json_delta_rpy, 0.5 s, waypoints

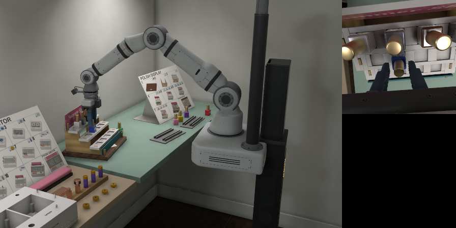R 697 55 146, 0 0 -100, 7 -100 0, 34. Camera -242 1734 807, 29 -90 -31, -95 -31 1

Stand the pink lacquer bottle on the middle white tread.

{"arm": {"position": {"x": -9.9, "y": -17.3, "z": 45.4}, "rotation": {"roll": 0.0, "pitch": 0.1, "yaw": 1.0}}}
